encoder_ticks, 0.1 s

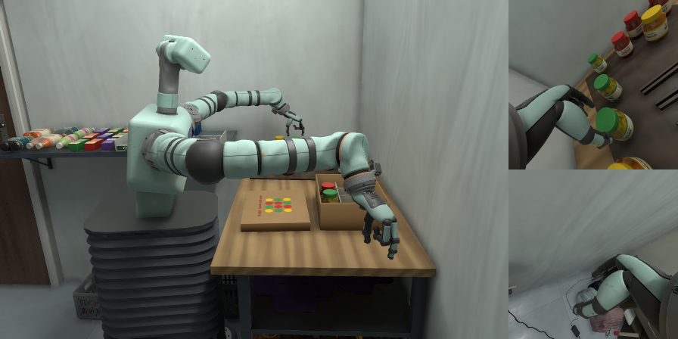R joints 74 91 -64 81 94 -99 112, 531 -584 143, 0 0 -100, 33 -94 -1, 38, tips 12 5 104, 13 73 105, 5 37 62. L joints 64 88 -58 57 132 -62 -12, 566 590 106, 0 0 -100, -99 13 0, 37, tips 13 -5 105, 12 -74 106, 5 -36 62. Torso joints 210. Base. Camera 245 -1281 546, 6 95 -31, 100 -8 -4
2893,3086,1324,2971,3119,917,3328,38,12,5,104,13,73,105,5,37,62,2776,3053,1385,2701,3550,1343,1915,37,13,-5,105,12,-74,106,5,-36,62,210,0,0,2048

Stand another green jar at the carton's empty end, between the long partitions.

2893,3086,1324,2972,3119,917,3328,38,12,5,104,13,73,105,5,37,62,2776,3053,1384,2705,3548,1346,1918,37,13,-5,105,13,-74,106,5,-37,62,210,0,0,2048
